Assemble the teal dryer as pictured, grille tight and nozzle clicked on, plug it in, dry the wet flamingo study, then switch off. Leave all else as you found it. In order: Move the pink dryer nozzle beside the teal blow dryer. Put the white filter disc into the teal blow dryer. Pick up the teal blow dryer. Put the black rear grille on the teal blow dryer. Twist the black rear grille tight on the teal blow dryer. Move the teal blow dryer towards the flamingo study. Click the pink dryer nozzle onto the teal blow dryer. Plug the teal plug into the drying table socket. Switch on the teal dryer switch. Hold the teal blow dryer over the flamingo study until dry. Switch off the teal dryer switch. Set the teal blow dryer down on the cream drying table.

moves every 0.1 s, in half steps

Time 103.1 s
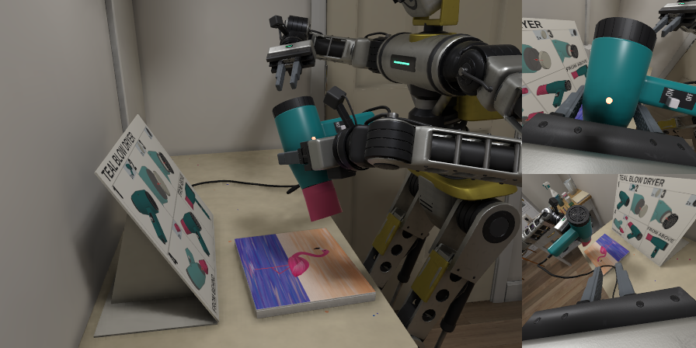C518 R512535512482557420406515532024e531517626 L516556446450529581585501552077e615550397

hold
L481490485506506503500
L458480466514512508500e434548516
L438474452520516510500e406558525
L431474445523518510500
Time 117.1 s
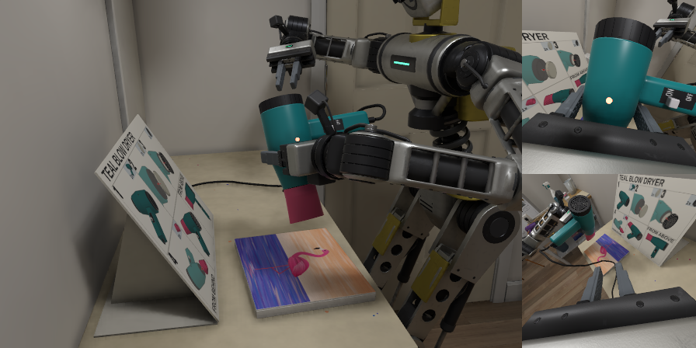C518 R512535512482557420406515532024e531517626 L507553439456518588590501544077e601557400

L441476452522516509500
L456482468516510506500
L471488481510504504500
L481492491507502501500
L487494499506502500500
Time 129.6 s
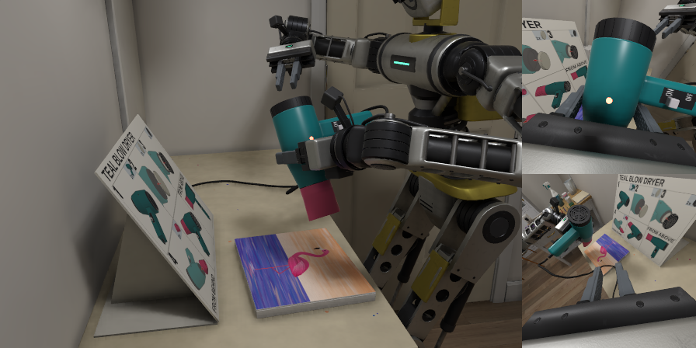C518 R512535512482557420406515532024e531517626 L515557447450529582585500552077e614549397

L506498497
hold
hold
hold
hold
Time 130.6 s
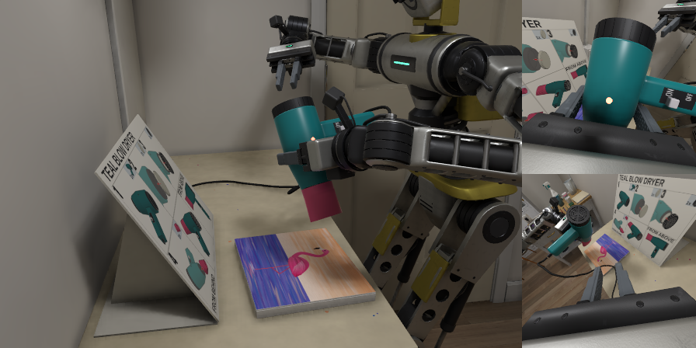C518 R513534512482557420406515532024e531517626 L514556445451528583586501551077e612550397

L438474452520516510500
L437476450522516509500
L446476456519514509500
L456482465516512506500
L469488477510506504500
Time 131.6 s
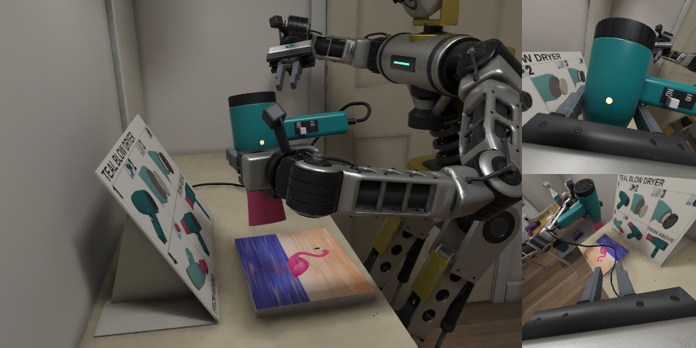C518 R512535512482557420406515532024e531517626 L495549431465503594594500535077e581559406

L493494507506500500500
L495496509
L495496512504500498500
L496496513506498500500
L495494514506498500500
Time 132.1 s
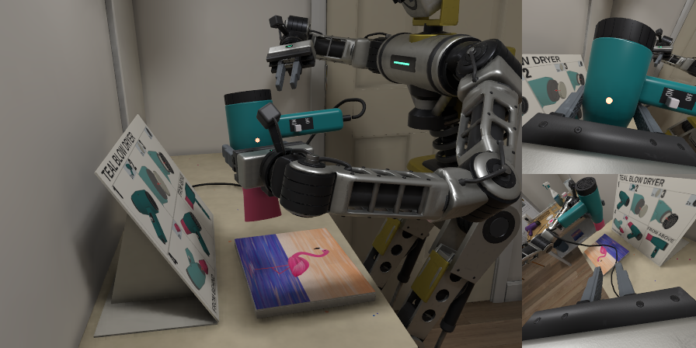C518 R512535512482557420406515532024e531517626 L493548434464499593593499536077e580560407

L495494514506500500500
L492494517508500500500
L492494523508498500500
L487492535513498501500
L483490545517498499500
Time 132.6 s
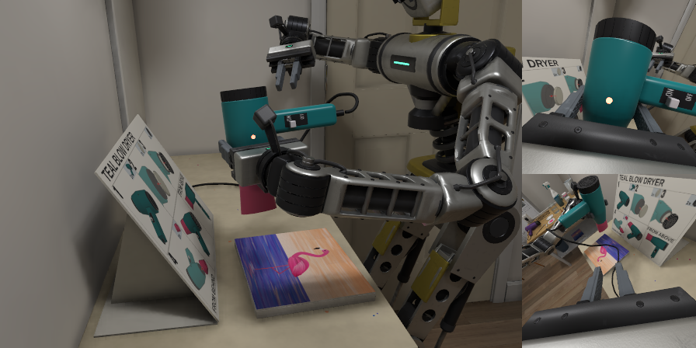C518 R512535512482557420406515532024e531517626 L491547440463492593593497537077e580563409

L481492550520498499500
L484494547518498501500
L487496537516498501500
L491496527
L494496519506500500500
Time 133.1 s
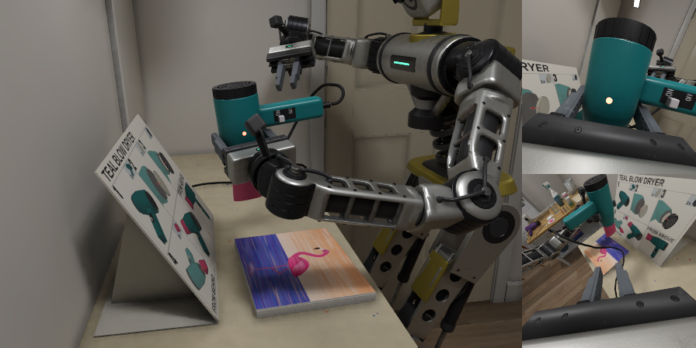C518 R512535512482557420406515532024e531517626 L487546450461479590592491538077e578569415

L496496516506500500500
L496498513506500500500
L496498513506500500500
L496498513506500500500
L499498513
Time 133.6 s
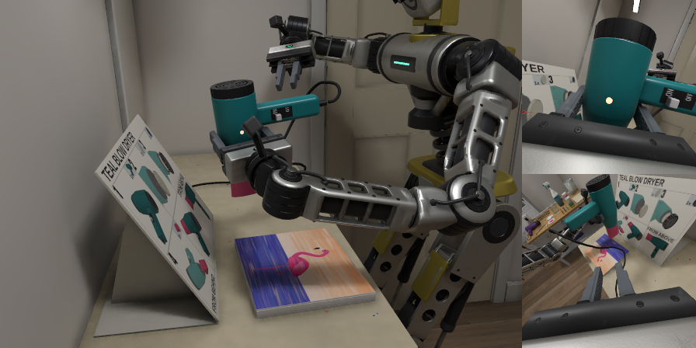C518 R512535512482557420406515532024e531517626 L486546454462475589592490537077e577571417

L500498511503498500500
L502498513
L505498515501498499500
L508498515
L516500518499496499500
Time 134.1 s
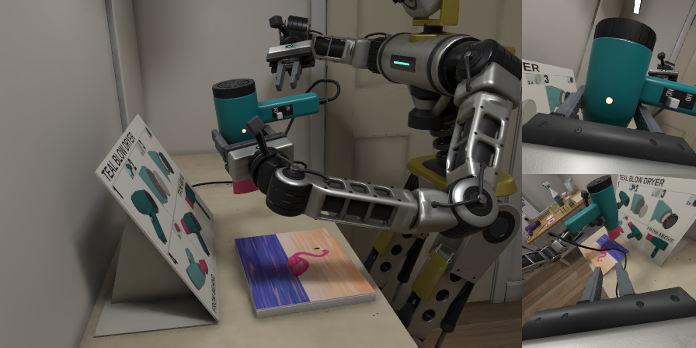C518 R512535512482557420406515532024e531517626 L487546458460474588592489538077e579573418

L522498520496494496500
L535500530490492493500
L551502542486490492500
L563506550484486491500
L566506552483484489500
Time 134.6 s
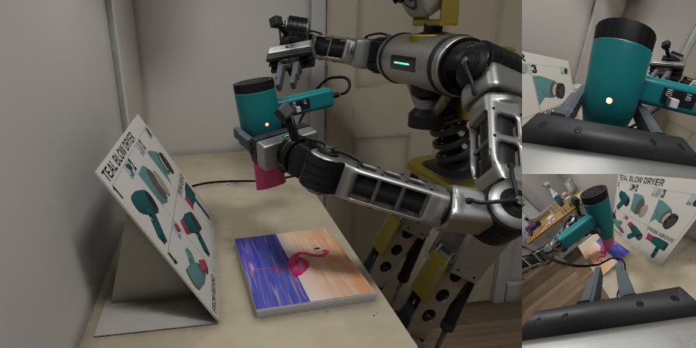C518 R512535512482557420406515532024e531517626 L497547467450486586587488549077e594573412

L556504543486488492500
L539504528490494493500
L523502513494496495500
L516502506494498497500
L511502500496500499500
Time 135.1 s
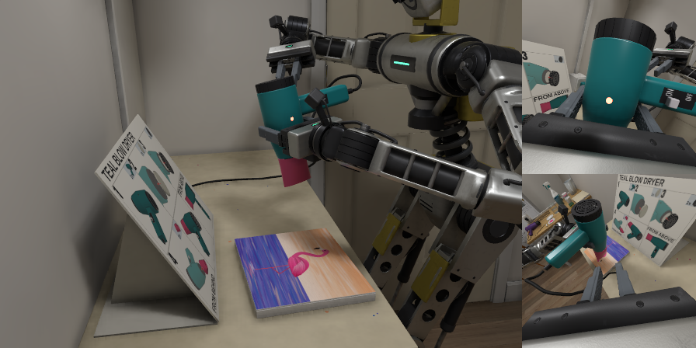C518 R512535512482557420406515532024e531517626 L507548473443498582582489556077e605566405

L505500494496500499500
L505500491497500497500
L505500491497500497500
L504500490496500499500
L504500487496500499500
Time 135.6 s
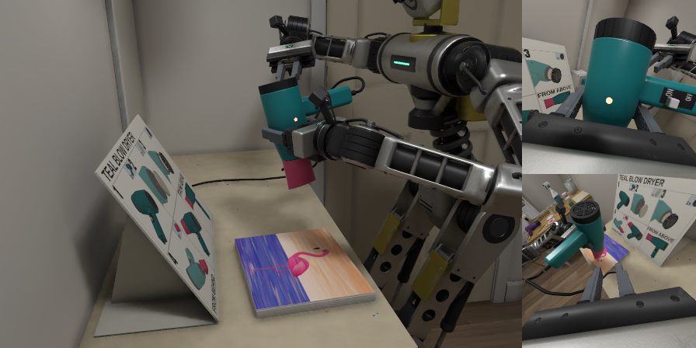C518 R512535512482557420406515532024e531517626 L508549471443502582582490557077e606563403

L502502486496502499500
L504502484496502499500
L505502480494500497500
L507506474491502498500
L510508463489502498500
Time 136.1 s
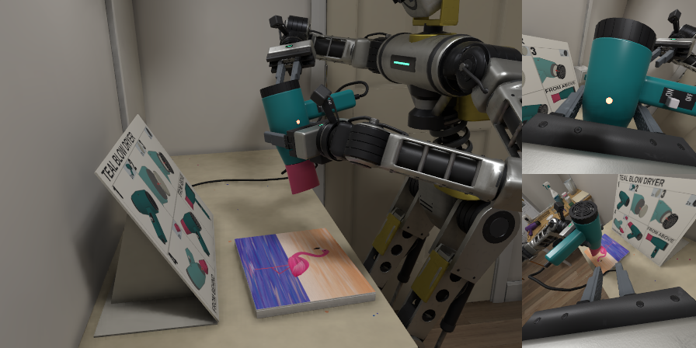C518 R512534512482557420406515532024e531517626 L510550466444508583582493556077e608560401

L513512450484504496500
L516514444481504494500
L516516441481504494500
L516518441480506495500
L517520443481506497500
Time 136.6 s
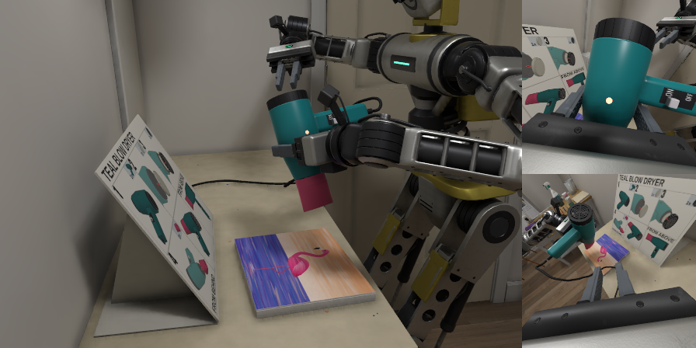C518 R512535512482557420406515532024e531517626 L514555452448524582585499553077e613551398

L514514458487504496500
L511504483
hold
hold
L500498500
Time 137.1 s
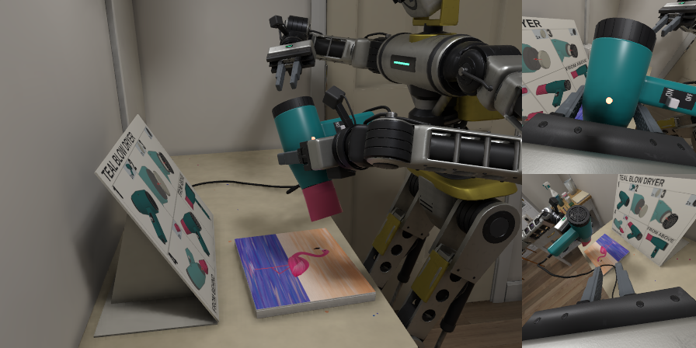C518 R512535512482557420406515532024e531517626 L516557446450530581585501552077e615548397

hold
hold
hold
hold
hold
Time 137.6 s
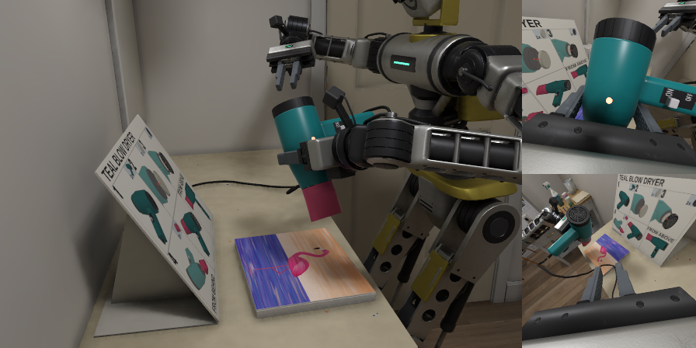C518 R512535512482557420406515532024e531517626 L516557446450530581585501552077e615548397

hold
hold
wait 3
L483498522494494495500
L464498545487490491500
L449494564480486487500e434510501
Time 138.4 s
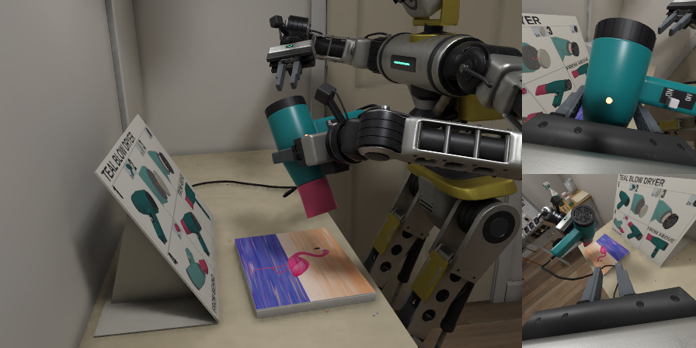C518 R512535512482557420406515532024e531517626 L512557451448536578583500555077e611547396

R500498500 L444494573477484484500e409532514
R494490500505504507500 L438494579477484484500e391530522
R486478501510510512500 L438496579479482484500e380520531
R477468501516516521500 L440500580479480484500
R469466504521518527500 L444504582481478482500
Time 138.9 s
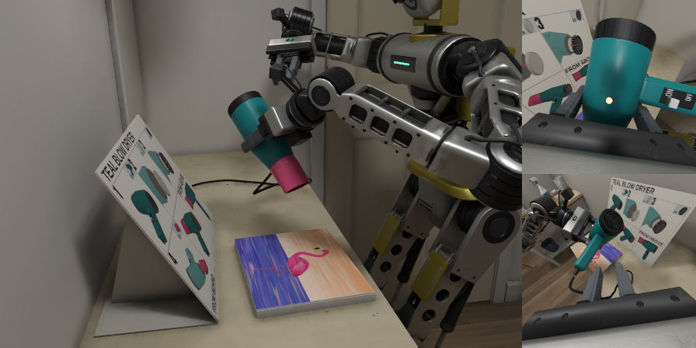C518 R510531512472560425408505538024e529512623 L496557471445559559574502567077e582553402

R462488512528520531500 L448510583484476482500
R454518520537518531500e486460465 L451516583485476481500
R453542525537514528500 L453522584487474482500
R456554525535512524500 L455522581487474482500
R468550520528508517500 L463520570489478485500
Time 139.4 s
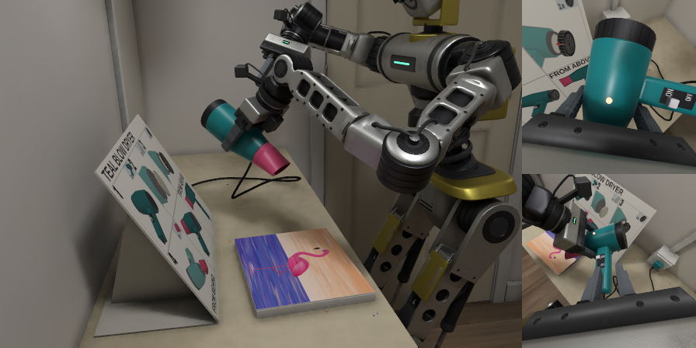C518 R498536517446568451418468547024e525504615 L483563493446576536557501582077e554552422

R479534514519506512500 L473514554494482489500
R490518507 L486506530497490494500
R497506503503502503500 L495498512
hold
L500498500
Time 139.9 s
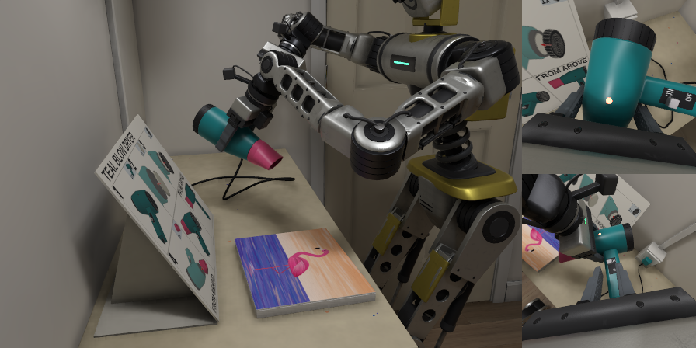C518 R495541519440569459421459546024e524505613 L479565500448580529550502586077e547550431

hold
hold
hold
hold
hold
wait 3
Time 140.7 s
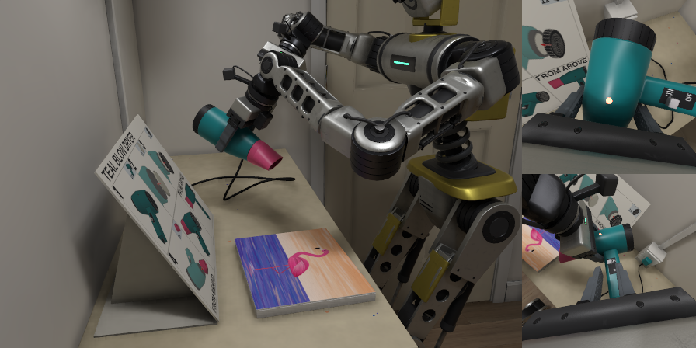C518 R495541519440569459421459546024e524505613 L479565500448580529550502586077e547550431

R488518492
R475534483
R472536480501500501500
R477530484
R481524488
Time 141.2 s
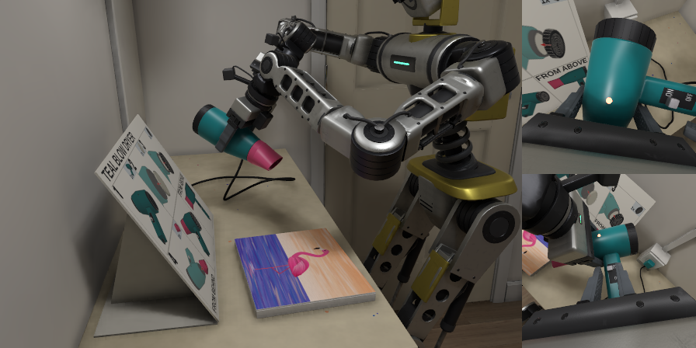C518 R490548515440569459421459546024e521508609 L479565500448580529550502586077e547550431

R484520491
R491510492
hold
R500500500
hold
R501500501500502500496
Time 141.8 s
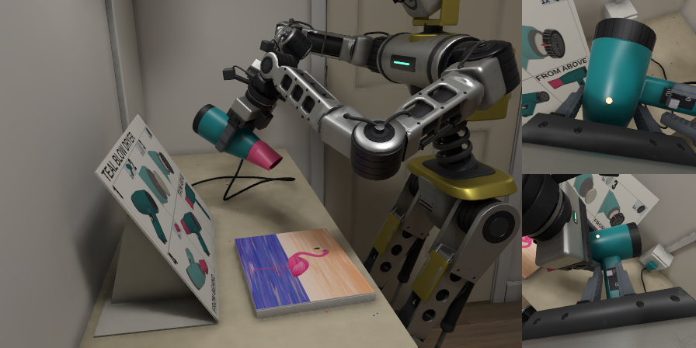C518 R487550513440569459421458546024e520510608 L479565500448580529550502586077e547550431

hold
R500498500500500500496
R500500500500500500496
R500500500500500500496
R503500500500500500496
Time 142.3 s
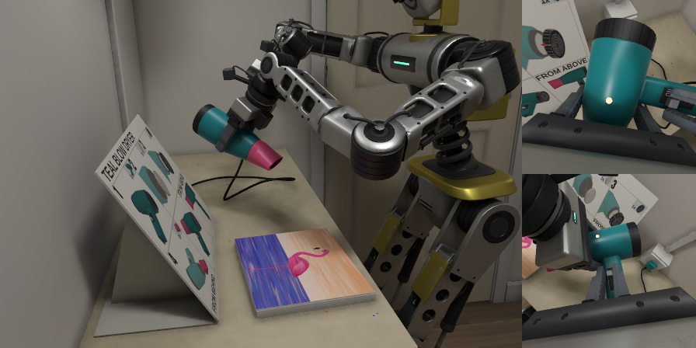C518 R488550513440569460422459546014e519510608 L479565500448580529550502586077e547550431

R500500500500500500496
R500498500500500500497
R500500500500500500497
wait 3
R501500501
R506498508
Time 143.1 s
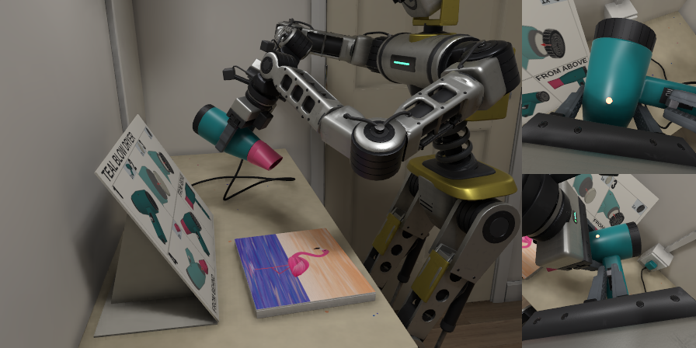C518 R488550513440569460422459546010e520510608 L479565500448580529550502586077e547550431

R511496515
R512496519
R513496518
R509498511
hold
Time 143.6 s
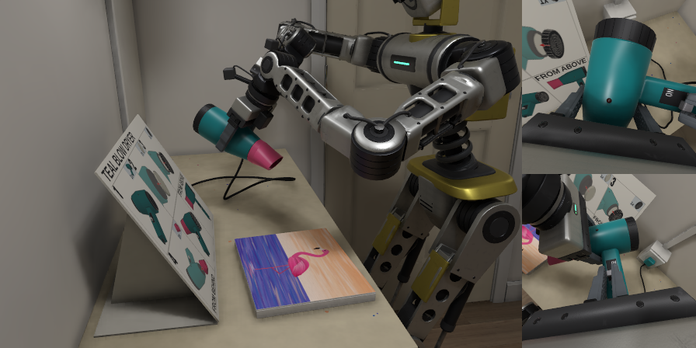C518 R490550517440569459422459546010e521510612 L479565501448580529551502586077e547550431

hold
hold
R503500503500500500530
hold
hold
hold
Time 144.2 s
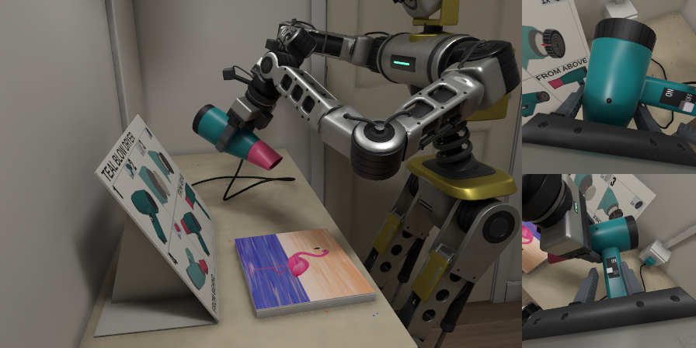C518 R491550517440569459422459546040e522510612 L479565500448580529550502586077e547550431

R501496501
R515482511
R529466521
R536454538501502499500
R531454552501506496500 L503500503500500500500
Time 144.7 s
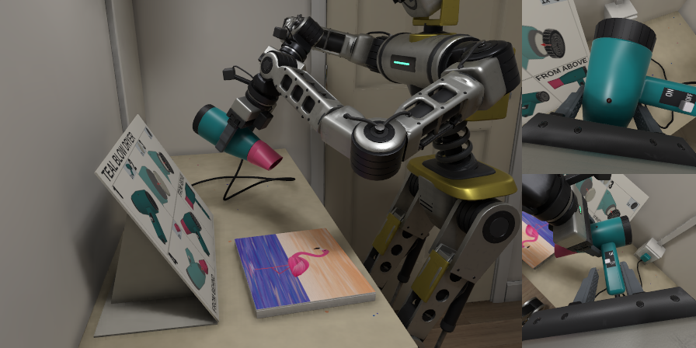C518 R496542524440569460422459547040e525507616 L479565500448580529550502586077e547550431

R513466572501514493500 L511518515493500496500
R494478589502520491500 L520540532483502492500
R484482597502522489500e555504559 L525558547474504490500
R483482598502524489500 L529566554471504487500
R483484598504524487500 L533570555470504486500
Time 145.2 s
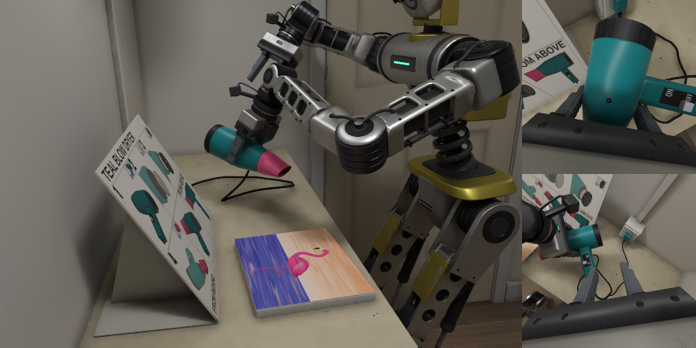C518 R494536548440575473429465561040e538507631 L485579511456589513553514583077e542551441

R484486594504522487500 L533570555470504486500
R486486580502520491500 L532572554471504487500
R490490561503516494500 L529570548473504488500
R494494533 L521570533481504491500
R498498511501504499500 L512566516491502495500
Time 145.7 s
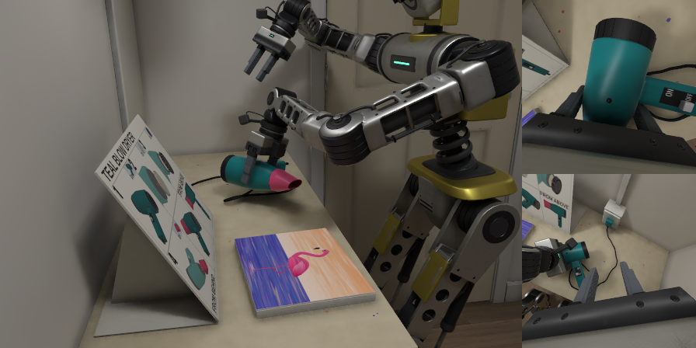C518 R492534564442579482435468569040e547511638 L492599522466594492558528576077e539553460

L504552504
L501536501
L500524500
L500520500
hold
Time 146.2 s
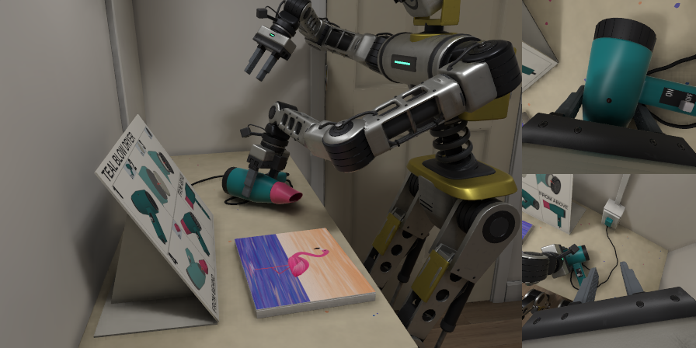C518 R492533563442579483435468569040e547510638 L492605522465593492558528577077e540557461

L501516501
hold
hold
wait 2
R496500502
R494500503
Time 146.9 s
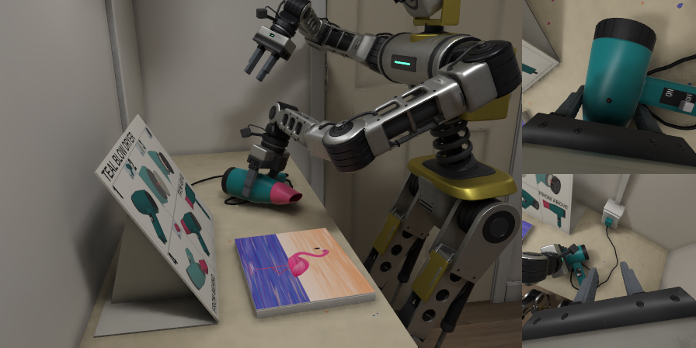C518 R492533563442580483435468569040e547511638 L492605522464593492557529577077e540557461

hold
hold
hold
L502518504498502496525
hold
L502516504
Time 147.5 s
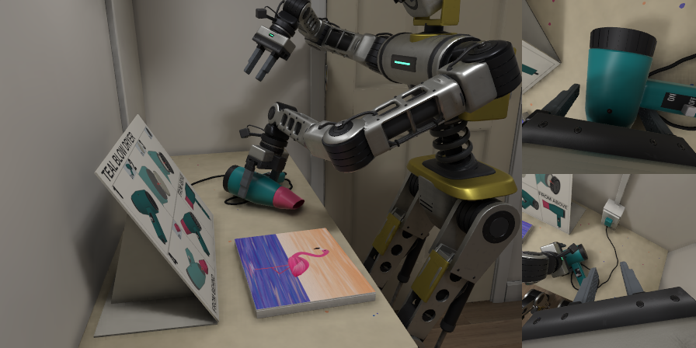C518 R491533564442580483435468569040e547511638 L491606522464593491557529577100e540557461

hold
R499502501
hold
L513498509498502496500e503506508
L526470513
L536434511498502496500
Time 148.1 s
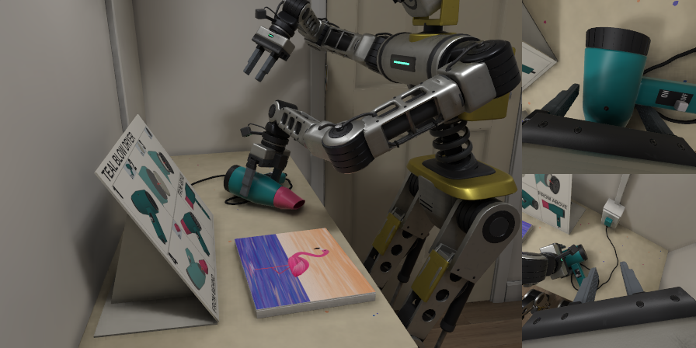C518 R491534564442580483435468569040e547511638 L494604523467594492559527576102e540557461

L541408502498502496500e477446490
L548402495e471418476
L555402485e473404467
L556404478e480398465
L557406476e487390469
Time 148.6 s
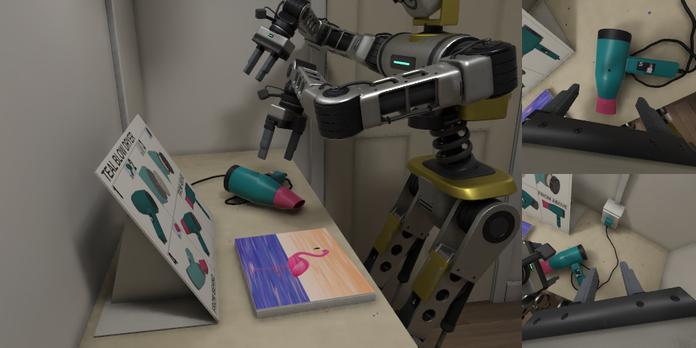C518 R491534564442580483435468569040e547511638 L507578521467594492560527575102e534537455

L553412478e495394473
L544426481e503404476
L531450487e505430488
L515478492e504466496
hold
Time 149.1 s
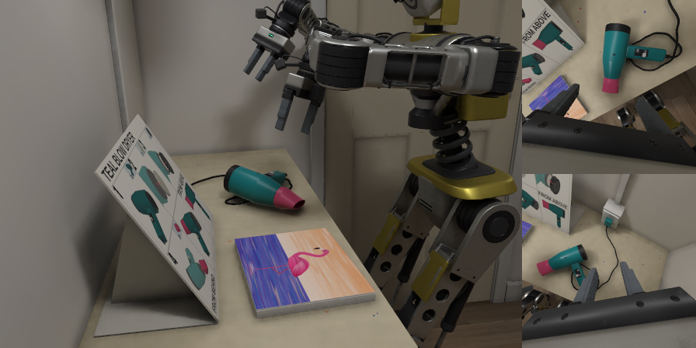C518 R491534564442580483435468569040e547511638 L516562517468594491560527575102e534516450

L500500500
hold
hold
hold
hold
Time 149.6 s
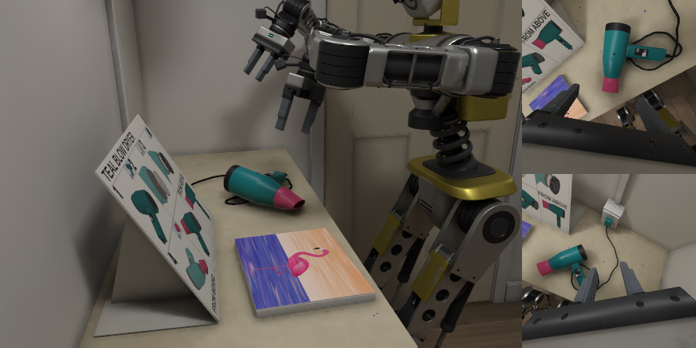C518 R491534564442580483435468569040e547511638 L516562517468594491560527575102e534516450

hold
hold
hold
hold
hold
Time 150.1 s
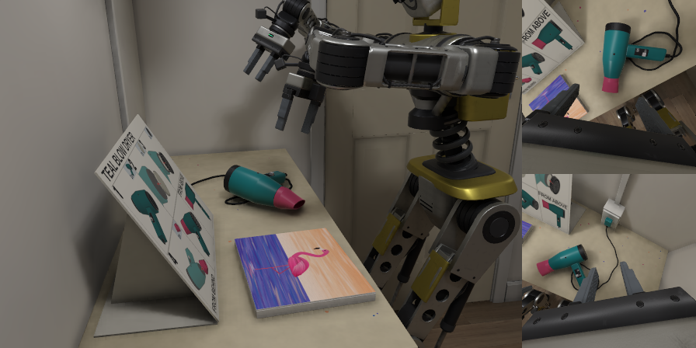C518 R491534564442580483435468569040e547511638 L516562517468594491560527575102e534516450

done
